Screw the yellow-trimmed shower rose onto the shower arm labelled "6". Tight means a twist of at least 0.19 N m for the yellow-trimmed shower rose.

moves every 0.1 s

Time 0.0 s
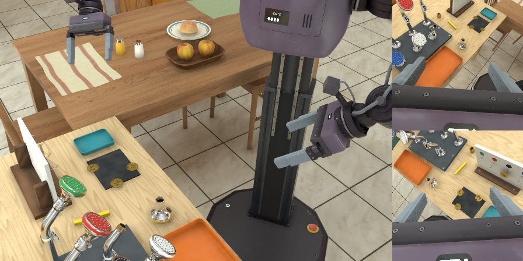C538 R426653523500573431406523524110e483595622 L546645424427562528534498594110e656610451

R501499501 L501499501500500500496
L496505504500498499500
L488514510500496498492
L480523516500493496500
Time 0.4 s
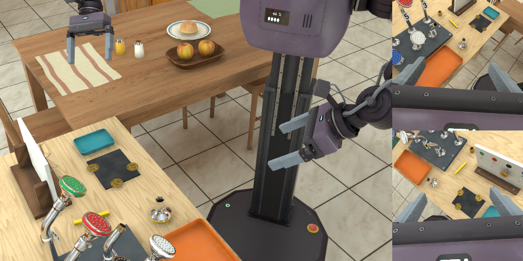C538 R426653523500573431406523524110e483595622 L542650427427564525530497595109e655612451

L473530520499490495488
L470533523499489495500
L470534523500489495496
L470534523500490494500
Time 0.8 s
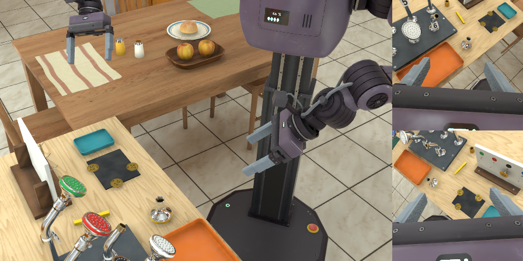C538 R426653523500573431406523524110e482595622 L528665436430570513514496599094e649619449

L470534523499490494496
L470534523499489494500
L471534523500489494496
L470533522499489495500
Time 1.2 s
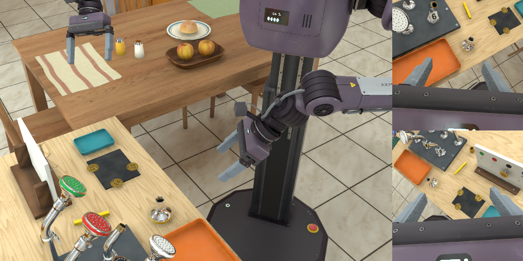C538 R426653523500573432406523524110e483595622 L514680446436577502498495600086e635627447

L470534523499489495496
L471534523499489494500
L471534523499489494496
L471534523500489495500
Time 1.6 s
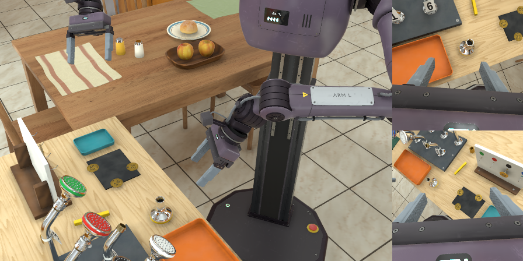C538 R426653523500573432406523524110e483595622 L500695456443582491481497598078e617635449

L471534522500490495496
L471534521499490494500
L471535520499490495496
L476532513500493497500
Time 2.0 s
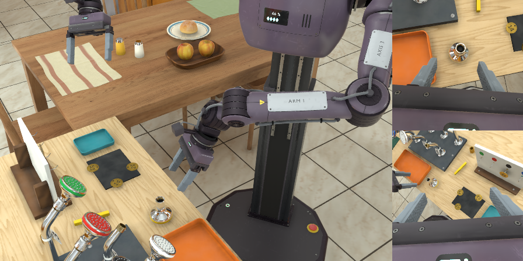C538 R426653523500573432406523524110e483595622 L486711464452586483467500594070e597641457

L484526504500497498500
L492516499
L498506499
hold
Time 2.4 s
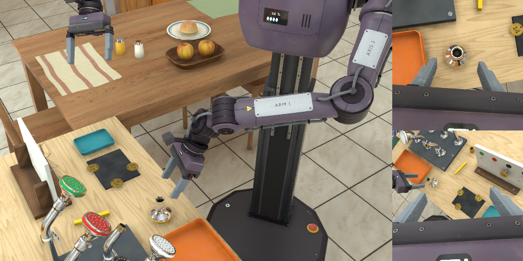C538 R426653523500573431406523524110e483595622 L482717464454587483465500594070e590642461

hold
hold
hold
hold
L502499501
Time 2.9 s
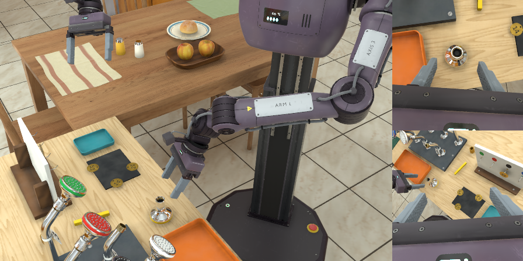C538 R426653523500573431406523524110e483595622 L482717464453587483465500594070e590643461

hold
hold
hold
L497507499500499500493
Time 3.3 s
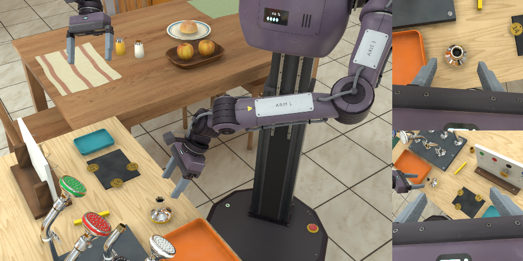C538 R426653523500573431406523524110e483595622 L483717464453587483465500594070e590643461

L492516497500499500487
L488524496
L486528495500501501480
L488524496
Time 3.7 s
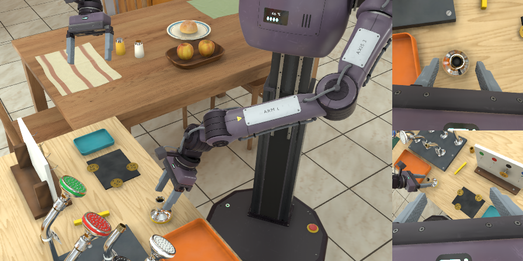C538 R426653523500573431406523524110e483595622 L477729462453587483465500594056e583644466

L492516497
L496508499
L500502500
L502499500
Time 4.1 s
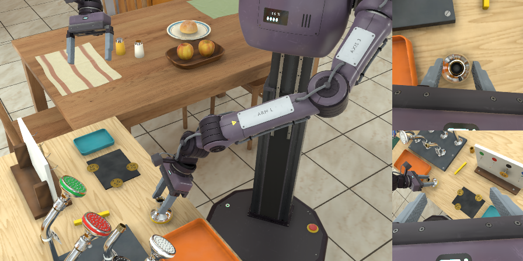C538 R426653523500573431406523524110e483595622 L475732461453587483465500594050e580644470

L502499500500500500460
L502499500500499500460
L501499501500500500460
hold
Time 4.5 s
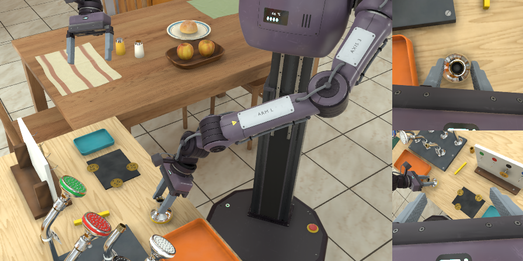C538 R426653523500573431406523524110e483595622 L475732461453587483465500594038e580644470

L501499501499500500460
L502499500499500500470
L502499501500500500500
hold
L501499500
hold
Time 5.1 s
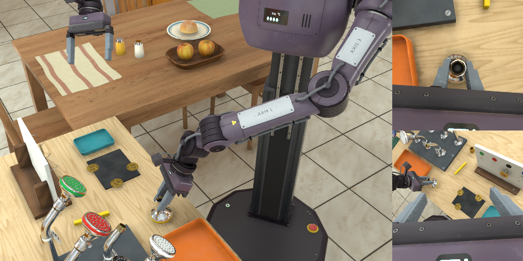C538 R426653523500573431406523524110e483595622 L475732461453587483465500594026e580644470

hold
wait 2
R507500496498499500500 L501485501
R513502490497497501500 L501471501
R518503486496495501500 L502459501504499501500
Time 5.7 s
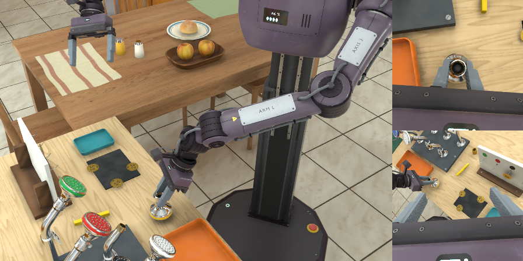C538 R428654521502571430405523521110e483596622 L475726461453587482465500594026e581643467

R521503484494494500500 L503453501509499503500
R522504482494494500500 L504456500514499504500
R522504482494494501500e497511499 L504464501517499504500
R521504483494494501500 L503470501518498504500
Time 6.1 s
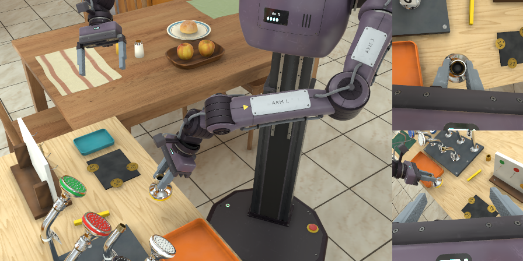C538 R436656514507566425404524512110e483599622 L476710461450586495464484592026e587640461

R521504483494494500500 L503473501518498505500
R522505483494494500500 L504474502518499505500
R522504483494495501500 L505475501517499505500
R522504483494494501500e494508496 L505475501517498505500
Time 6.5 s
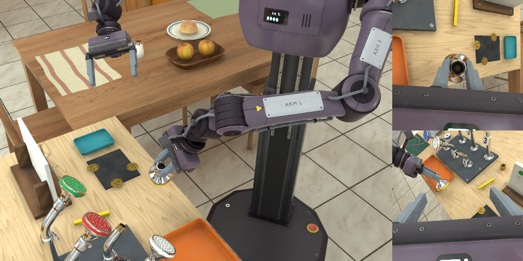C538 R446659505515558420403524500110e482602622 L477697462443580519464455582026e591639459

R522504483494494500500e491511496 L505476501518498504500
R522504483494494500500 L504475501518499504500
R521504483494494500500 L503474500517499505500
R522504483494494501500 L504474500517498505500
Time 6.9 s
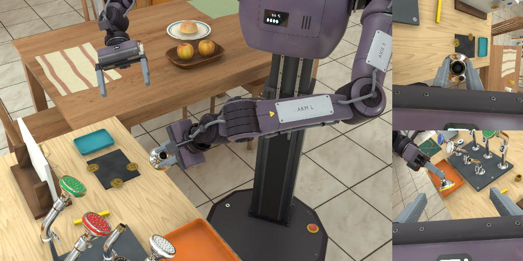C538 R455661497522551417403523488110e478605620 L478686462437568537466433566026e593640457

R522504483494494501500 L505475500518498505500
R523504484494494500500e487510491 L505474500518499505500
R522504484494495500500 L504474500517499505500
R521504483494495501500 L504474501517498504500e497501503
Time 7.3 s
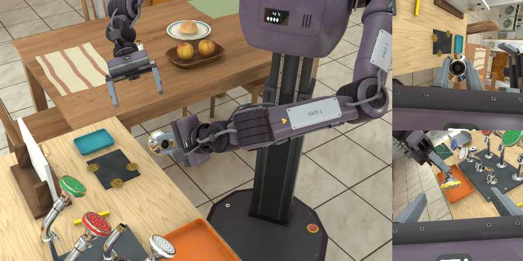C538 R464663489529543415405521478110e473608617 L480675461431551551470415544026e595640457

R522505484495494501500 L505474500518498504500
R522504484495494501500 L504473499518499505500
R521504484494494500500 L504475499517499505500e502497497
R517503487495495500500 L504479500513499504500e504497496
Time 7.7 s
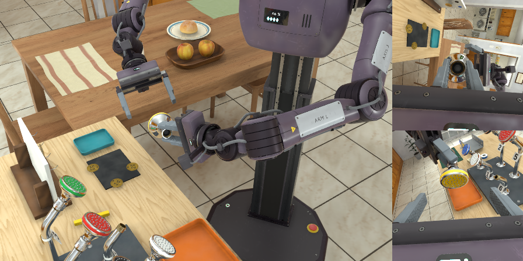C538 R473665482537536414407518468110e466610611 L481664461427531561475405519026e595641458

R513502492497497500500 L504484499509499503500e503498497
R508501497 L503491500505499502500
L503497501502500501500
hold
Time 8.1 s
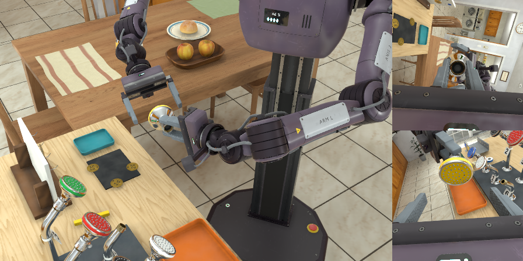C538 R477666479539534414408517465110e464611609 L482660460425523562478403510026e597641457

L501499502
hold
hold
R502498501
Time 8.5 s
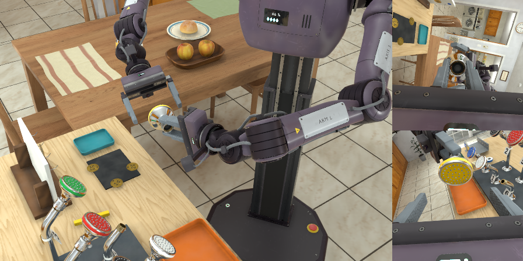C538 R477666479539534414408518465110e464611609 L481660460426523563478403510026e596641457

hold
R502498501
hold
hold
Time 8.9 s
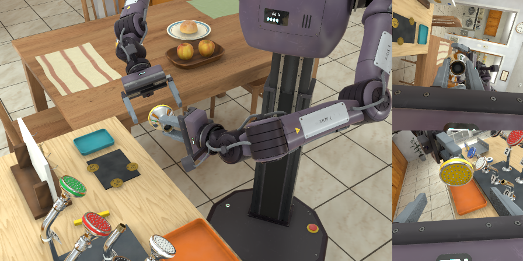C538 R477666479539534414408518465110e464611609 L481660460426524563478403510026e596641457

hold
R504498493499500501493e490497491
R507496484499500501485e480492482
R509495477500500500500e473488474 L502499501
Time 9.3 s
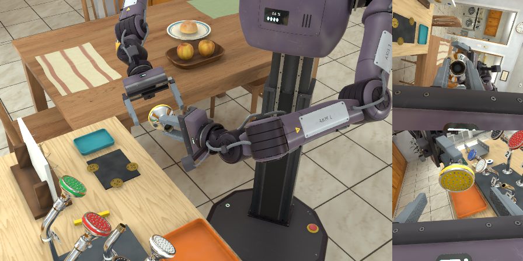C538 R478665475539534414408517465105e460609605 L482660460426524563478403511026e596641457

R510494474500500500478e472488469
R509494477500500500500e477491470
R507495484e483491476
R505497493e491495487
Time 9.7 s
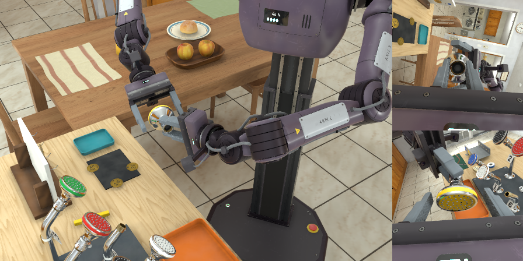C538 R481663465539534415408517464088e450605594 L482661460426524563478403510026e596641457

hold
hold
R501499501500500500460
R501499500500500500460
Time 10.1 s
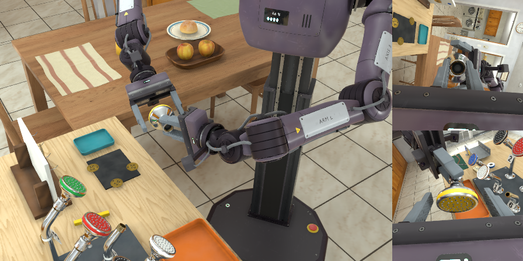C538 R482663465539534414408517465088e450605593 L482660460426524563478403510026e597641457

R501499500500500500460
hold
R502499501500500500460
R501499501500500500490
R501499501500500500490
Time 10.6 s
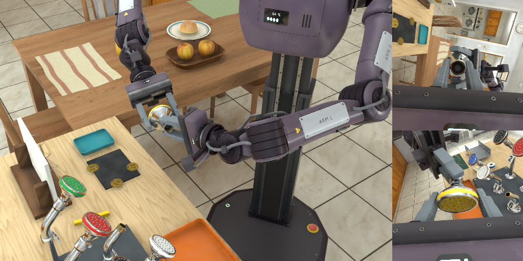C538 R482663465540534415408518464064e450605593 L482660460426524562478403510026e597641457

R501499501500500501490
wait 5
L502499501500500499520
hold
L502499501500500500500
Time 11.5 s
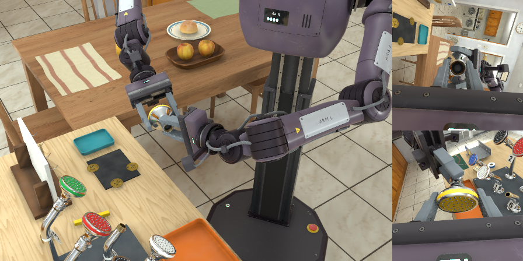C538 R482663465540534415408518464064e450605593 L481660460426524562478403511026e597641457

hold
hold
hold
R502499501
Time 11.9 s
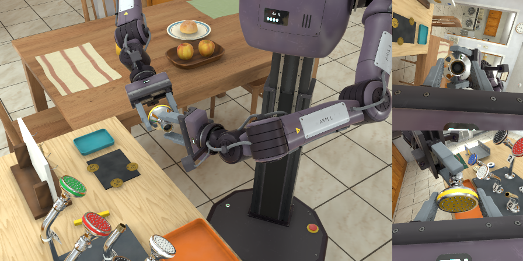C538 R481663465539534415408517464064e450605593 L482660460426523562478403510046e597641457

hold
L504498496500500500506
L507496486e500486491
R501500499500502498500 L512494476499500501500e503480486
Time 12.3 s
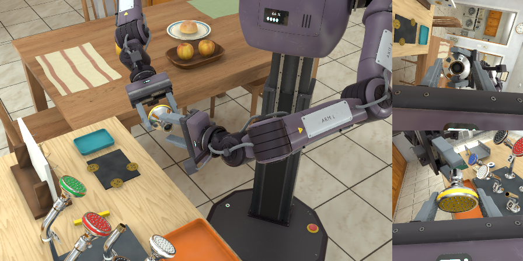C538 R481663465539534414408517465064e450605593 L483660456426524562478403511052e597639455

R500502496501505495500e494496490 L519493469497499502500e508481486
R500504493503508492500e491493485 L525494471494498503500e518490489
R500505491504510490500e490495483 L529496481490497505500
R499506491504512488500e490498482 L531498491487497506503
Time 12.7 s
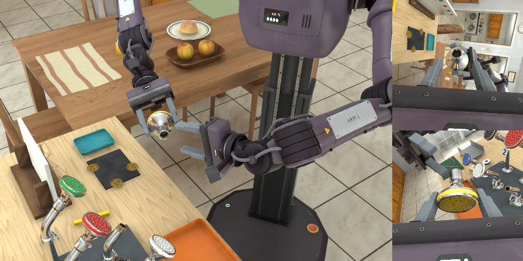C538 R481666461532533411407531478064e447603589 L494658445422526557483404521052e606636451

R498506491504513488500e490499481 L531499496487497506500
R498507491504513488500e491501481 L530499497487497506505
R498507490505513488500e491502480 L529499496487497506500
R498507490505512488500 L529499495487497506506
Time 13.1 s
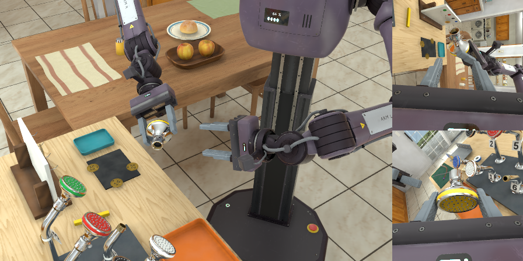C538 R479669457521535409413549499064e444603581 L507658443417530547490409540052e624642453

R498507490504512488500 L530499495487497507500
R498508490504513488500 L530499496487497507503
R499508491505513488500 L530498496488497507500
R499507491505512488500 L530498496488497506500
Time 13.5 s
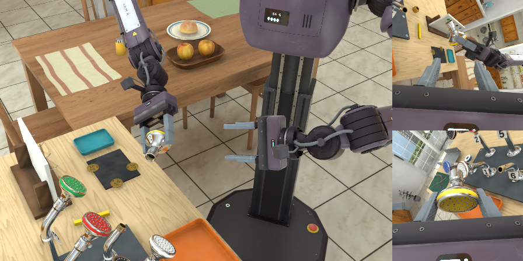C538 R478673453511538408423562516064e441604573 L518657441413530538495417555058e640644458

R498507491504512488500 L530498496487497506500
R498507491504513488500 L529498496487497507503
R498507491504513488500 L529499496487497507500
R499508491505512488500 L530498496487496506500
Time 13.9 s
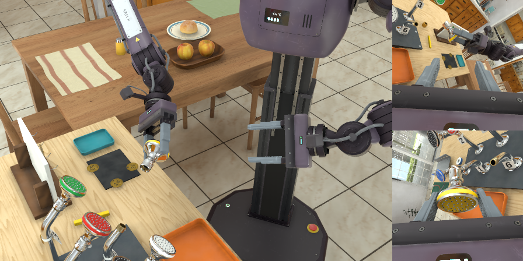C538 R477677448501544410444575536064e440605565 L532657439408528526499431572061e655643465

R499508491505512488500 L530498496487496506500
R498508491504513488500e499507483 L529498496487497507500
R498508491504513488500e499506484 L529498496488497507500
R499509492505512488500e499503482 L529498496488497506503
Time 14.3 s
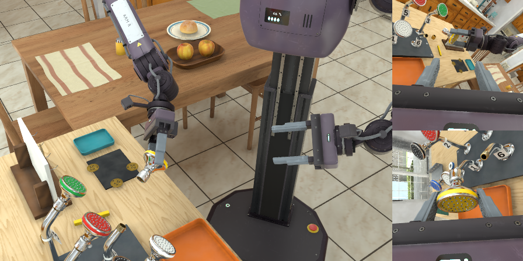C538 R476681444493550414464580549064e439608558 L543656437405524517501444583061e669639474

R498507491505512488500 L529498496487497506500
R498508491505512488500 L529497496487497507504
R498509492505513487500 L530497496487497507500
R498509492504513487500 L529498497487497506500
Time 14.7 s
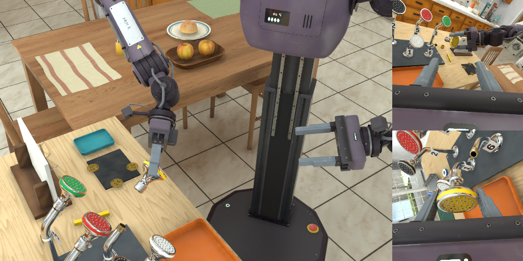C538 R475685439487559420493580560064e439608551 L558655435402517507501465594065e680631483

R498509492504512488500 L529498497487496506500
R498509492505512488500 L529497496487496507503
R497510492505513488500 L530497496487497507500
R497511491505513488500 L530497497487497506500
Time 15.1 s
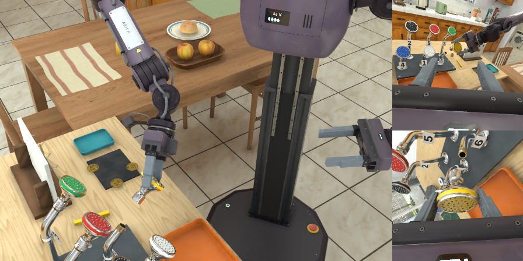C538 R474690435484567428520574565064e440610543 L571654433400509499498484599068e688618489

R496512490504512487500 L529497497488496506500
R493513490503510490500 L526497497489497506500
R490514491502506494500 L520498498491498505500
R491511494 L513498500494498503503
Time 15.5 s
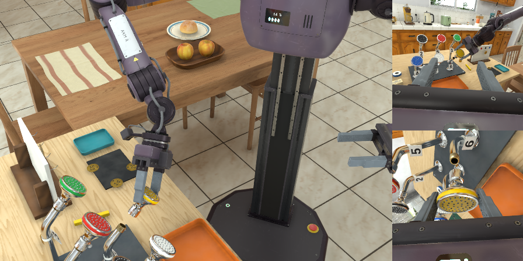C538 R470696430485573433537567564064e442613536 L580654431400501495495499600068e689605488

R495504498 L506498502
R499500501500500500500 L502498503500500501500
hold
hold
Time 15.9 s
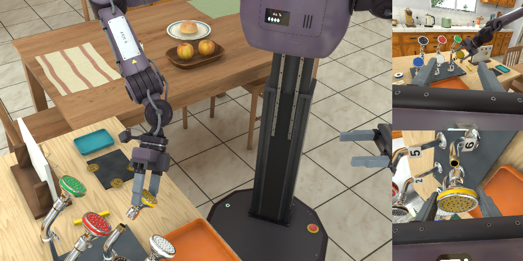C538 R470697430485573433537567564064e442613536 L581654431400500494494500600071e689604487

hold
L500498501
hold
hold
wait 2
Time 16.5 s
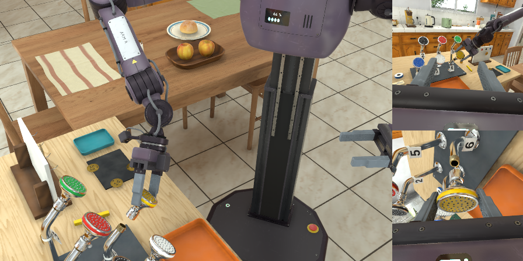C538 R470697429485573433537567564064e442613536 L581654431400500494494500600071e689604487

hold
R499499502 L500499503
hold
R499499502
R500499502
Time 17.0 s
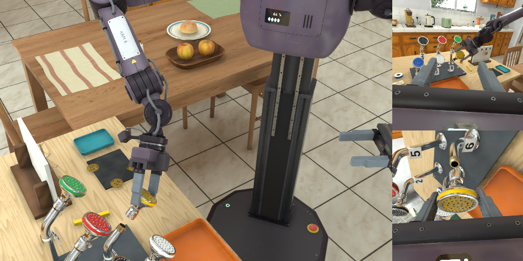C538 R469697430485573433537567564064e442613536 L581654431400500494494500600071e689604487

hold
R499500501
R494504497e502499493
R490508494501500499500
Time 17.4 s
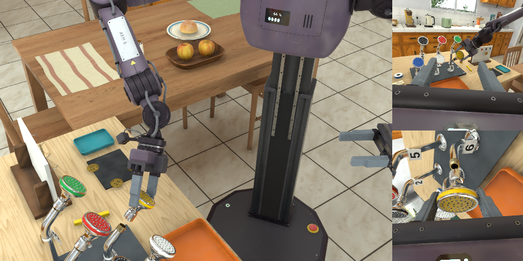C538 R468698429485573433537567565064e442613536 L581654431400500494494500600071e689604487

R490508495
R493506498
R496503499
R498502500
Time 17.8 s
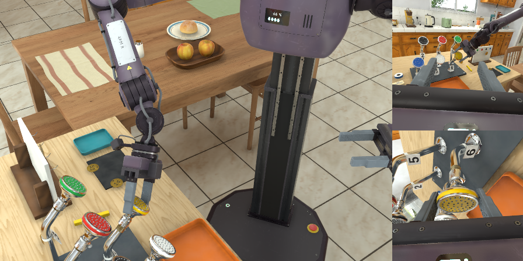C538 R465701427486573434537566565064e442614534 L581654431400500494494500600071e689604487

R498501500
R499500500499501500500
R499500501496506498500
R499499501491510495500
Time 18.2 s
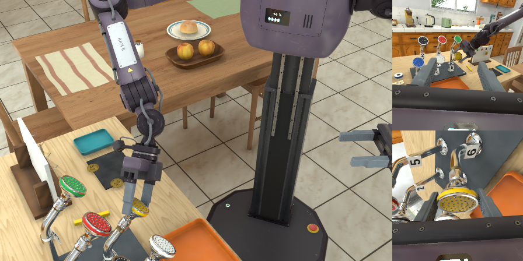C538 R465702426484572432540567562065e443615534 L581654431400500494494500600071e689604487

R499498501487515492500
R498498501484519490500
R498498501480523487500
R498497501477527485500e507520495
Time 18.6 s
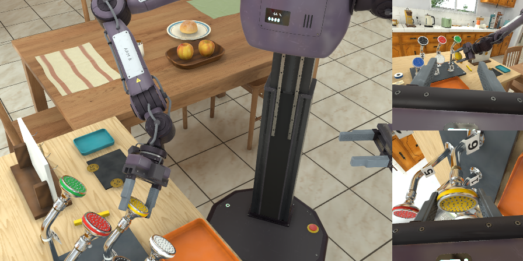C538 R464701426471555421568570524064e443620537 L581654431400500494494500600071e689604487

R497497501476529484500
R497498502476529484500
R497498502476529483500
R497498502476529483500e524527474
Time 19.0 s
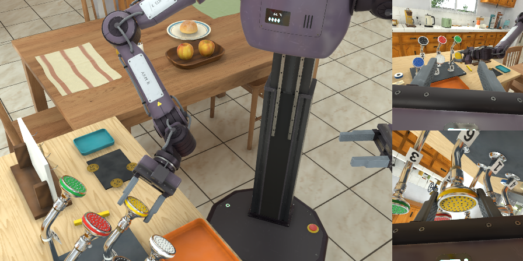C538 R463700426450537422581553474064e450632530 L581654431400500494494500600071e689604487

R497498503476529483500
R497499503476528483500 L501498502
R497499504475528483500
R497500504475528483500e534513469
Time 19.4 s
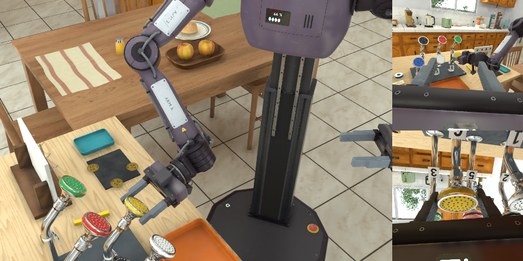C538 R463700427426526438567516427064e465643516 L581654431400500494494500600071e689604487

R497500505475528483500e529500467
R497501505475528483500e523496473
R498501505475528484500e518498483
R498501505476527484500e514503492
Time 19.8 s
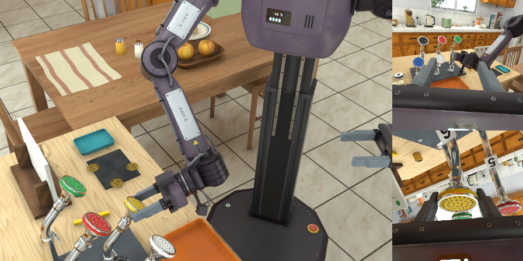C538 R462700428410530468522467408064e476642504 L581654431400500494494500600071e689604487

R498501505476527484500e514507496
R499501505475528484500e513508497
R499501505475528485500e516509497
R499502505475528485500e518509496
